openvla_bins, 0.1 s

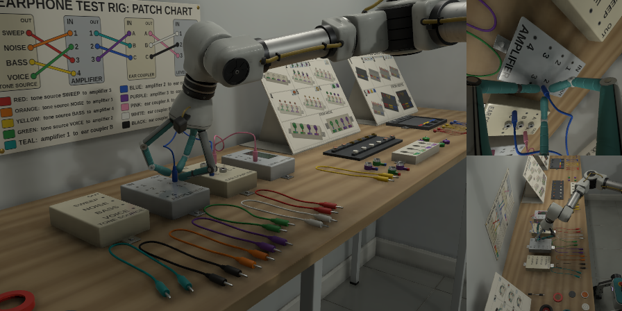R -121 57 950, -28 84 46, -71 -50 49, 19, tips 0 -15 168, 14 8 168, -14 8 168. Base. Camera 318, 0 -97 -25

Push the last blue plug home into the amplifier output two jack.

128 127 128 128 128 128 26 128 128 128 127 128 128 128 128 128 128 128 128
